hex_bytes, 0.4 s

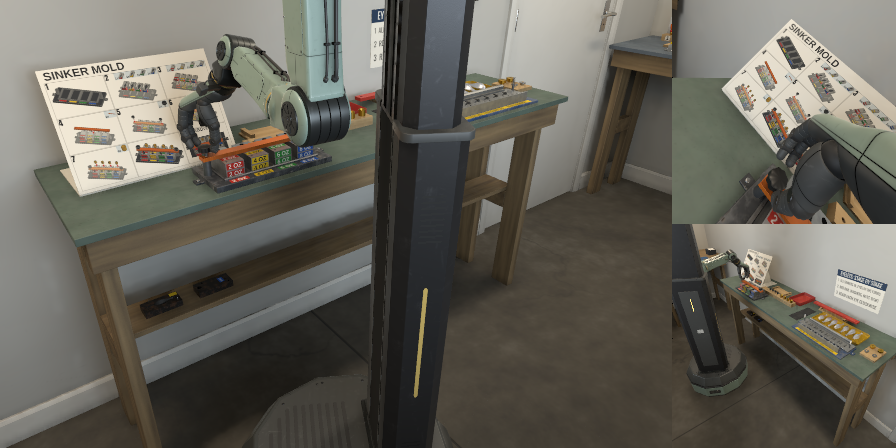R -328 465 1225, -3 100 2, -81 -3 58, 45, tips 12 23 148, 31 87 150, 8 86 150, -13 49 80. Base. Camera 1420, 0 49 87, 100 1 0

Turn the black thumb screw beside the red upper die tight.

8C694380D8017F37959C983C813804800800800800800800800800800800800803
